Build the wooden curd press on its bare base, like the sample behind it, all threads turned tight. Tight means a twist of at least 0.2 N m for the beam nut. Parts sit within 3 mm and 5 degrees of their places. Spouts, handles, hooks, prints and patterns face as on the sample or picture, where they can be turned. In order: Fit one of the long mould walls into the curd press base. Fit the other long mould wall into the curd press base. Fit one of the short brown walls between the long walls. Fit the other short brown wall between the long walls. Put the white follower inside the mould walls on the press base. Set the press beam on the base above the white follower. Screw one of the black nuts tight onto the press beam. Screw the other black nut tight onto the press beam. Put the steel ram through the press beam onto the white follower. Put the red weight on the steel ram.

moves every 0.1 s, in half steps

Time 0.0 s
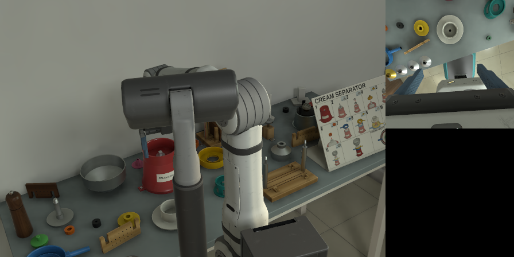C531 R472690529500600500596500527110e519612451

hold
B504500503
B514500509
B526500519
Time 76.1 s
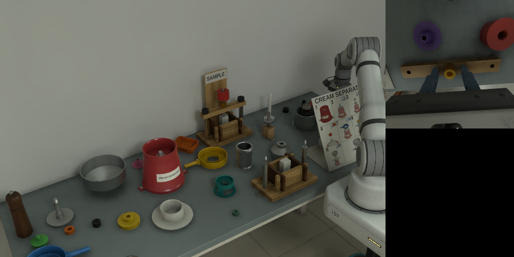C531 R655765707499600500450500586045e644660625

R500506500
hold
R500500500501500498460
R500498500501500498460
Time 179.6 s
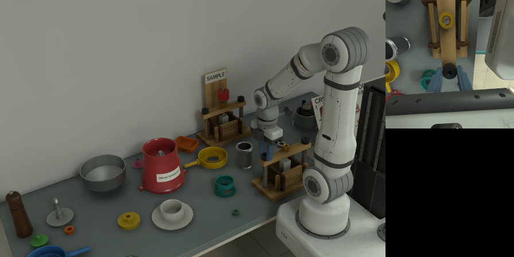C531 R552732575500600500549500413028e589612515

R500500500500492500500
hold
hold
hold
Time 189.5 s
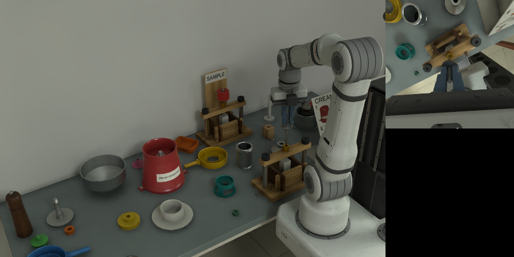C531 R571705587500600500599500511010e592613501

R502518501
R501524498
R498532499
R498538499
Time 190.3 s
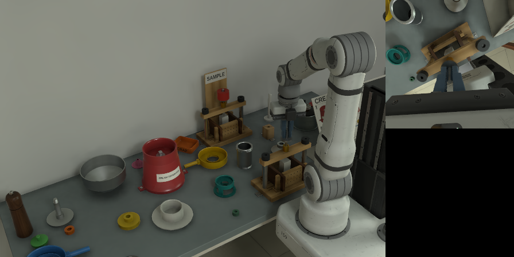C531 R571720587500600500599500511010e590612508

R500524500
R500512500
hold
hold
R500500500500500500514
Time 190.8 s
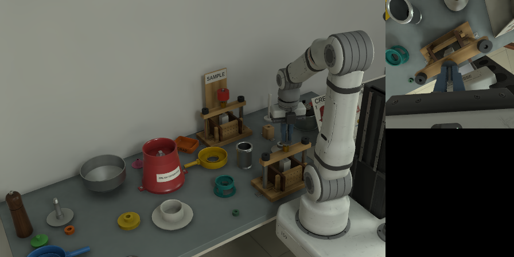C531 R571722587500600500599500510010e589612510

hold
hold
hold
R500490500
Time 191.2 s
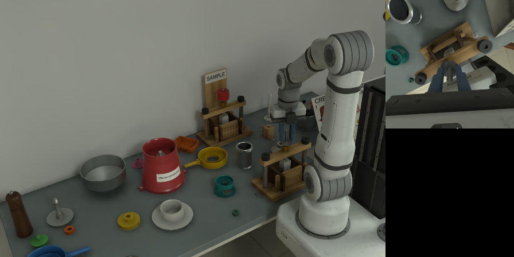C531 R571722587500600500599500510024e589612510

R500472500
R500452500
R500436500
R500434500
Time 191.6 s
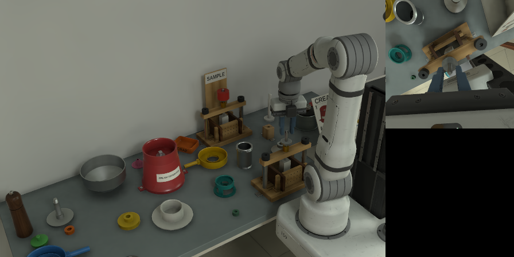C531 R571713587500600500599500511024e591613505

R500446500
R500466500
R500484500
hold
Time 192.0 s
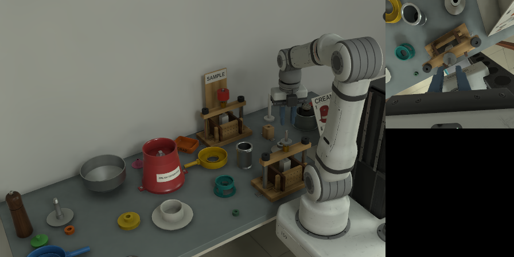C531 R571705587500600500599500511024e592613501

hold
hold
B498500500
B491500502
B481500504
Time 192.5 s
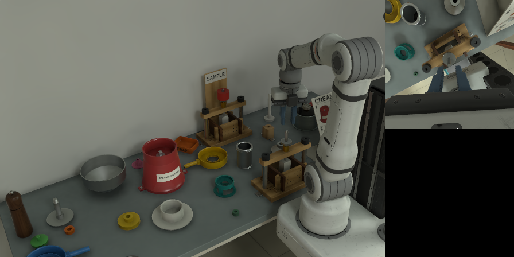C531 R572705587500600500599500511024e593613502

B471500507
B463500510
B456499513
B452499515
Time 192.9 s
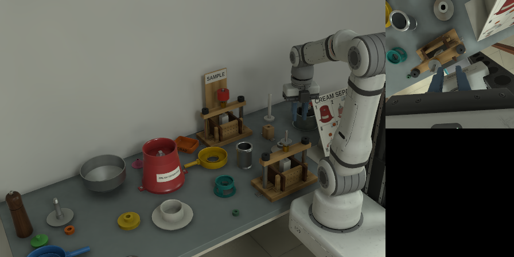C531 R584705593500600500599500512024e606613508

B449499515
R498500499 B449499515
B451498515
B457498513
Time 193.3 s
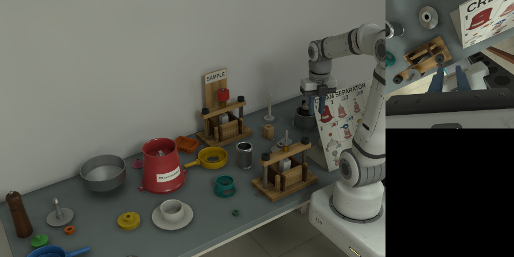C531 R600705602500600500599500515024e625613517

B464498510
B472498505
B482497501
hold
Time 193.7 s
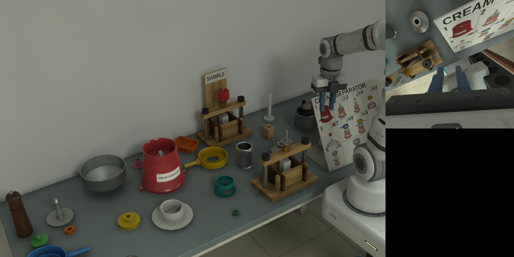C531 R610705607499600500598501517024e636613523

hold
hold
hold
R502476507 B500500500
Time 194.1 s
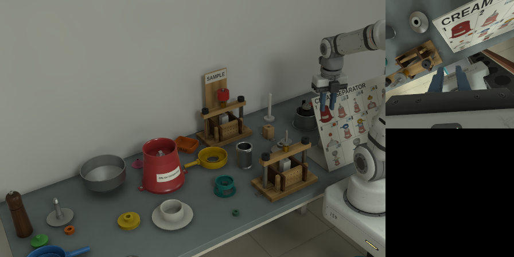C531 R610705606500600500598500517024e636613523

R501456520500500500540
R508450552500500500540
R515460585500500500540
R520478608500500500540
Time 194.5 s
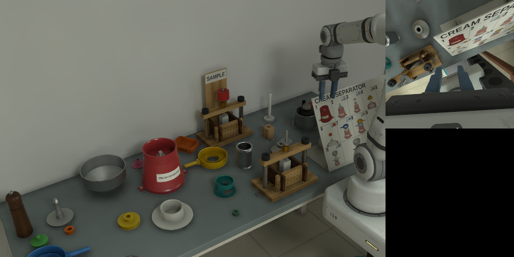C531 R611697616500600500598500517035e634612529

R521492615500500500539
R521500617
R521502617
R519516614
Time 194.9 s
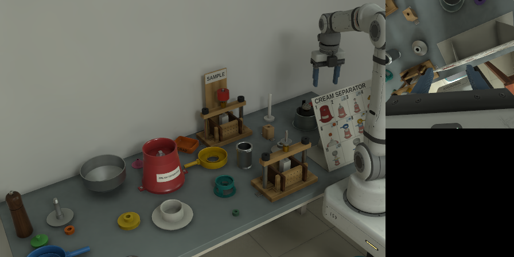C531 R615696637499600499598501517067e629613550

R519532610
R517550604
R517562598
R516570595
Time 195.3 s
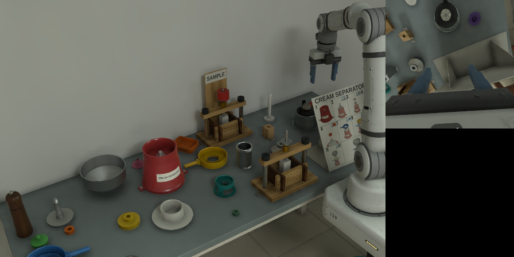C531 R619705661499600499598501517074e628618572

R516572595
R516572594
R516570594
R516570594
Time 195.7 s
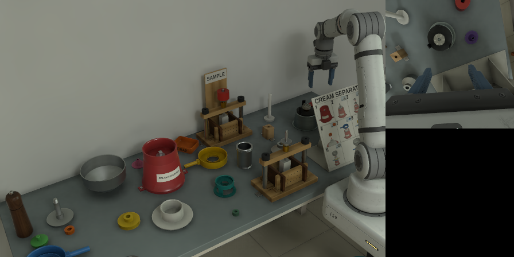C531 R623717677499600499598501517074e628628592

R516572595
R516572594
R516570594
R516570594
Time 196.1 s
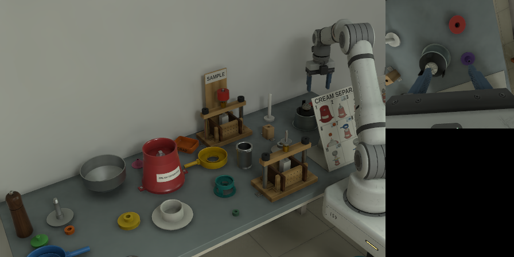C531 R627734699499600499598501517074e629644611

R514572593
R513578586
R511580573
R506572547
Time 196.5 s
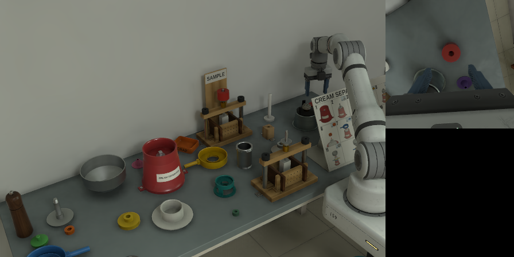C531 R630749716499600499598501517074e630665626

R502556524
R499530508
hold
R500500500
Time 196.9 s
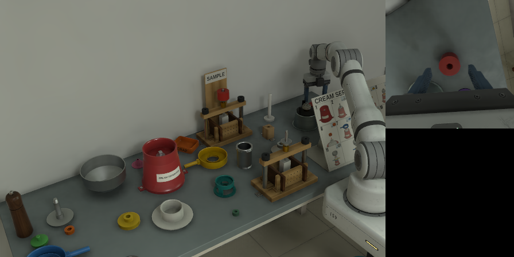C531 R630757719500600500598500517074e631672629

hold
R500502500
R498518499500498500500
R499536497
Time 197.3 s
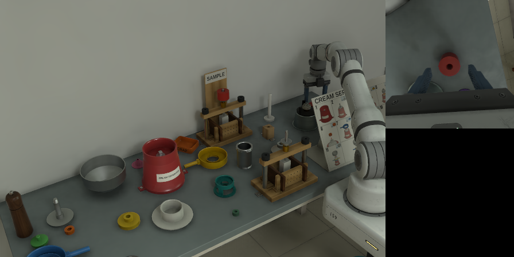C531 R630758719500600500598500518074e631672629

R499546497
R500542500
R500536500
R500530500
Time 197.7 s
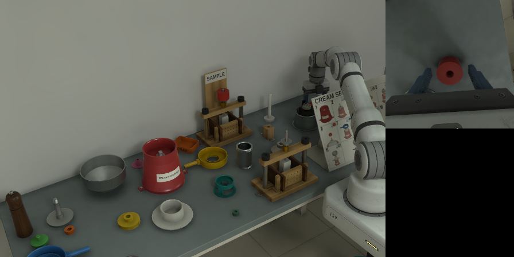C531 R630766719500600500598500518074e631676631

R500518500
hold
hold
R500498500500500500460
R500500500500500500460
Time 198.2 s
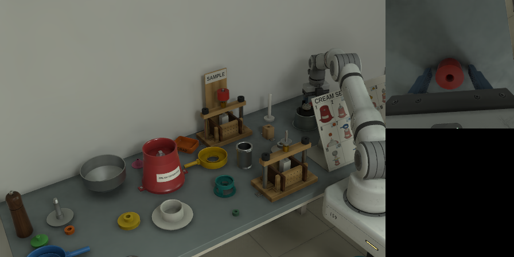C531 R630769719500600500598500518074e631677631

R500500500500500500460
R500500500500500500460
R500498500500500500460
R498500499500500500460
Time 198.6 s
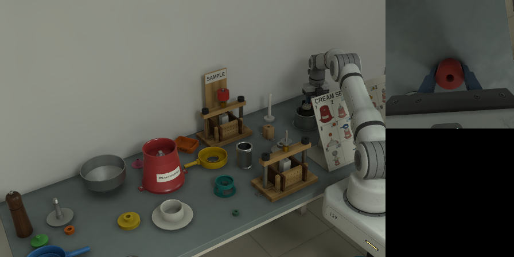C531 R630769719500600500598500518050e631677631

R498500499500500500490
R498500499500500500490
R500500500500500500490
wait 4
R500474500
R500446500
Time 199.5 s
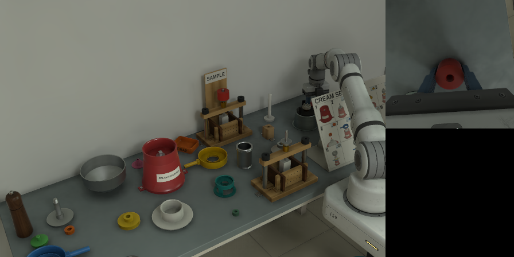C531 R630769719499600500598501518050e631677631

R500410500
R499388497
R498376495
R494378487500498500500
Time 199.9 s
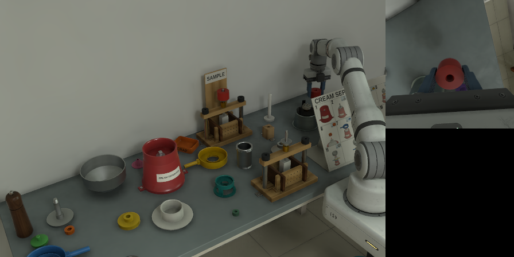C531 R630748719499600500598500518050e630668627

R485392467500494500500
R474404443500492500500
R464422418500490500500
R460436406500488500500
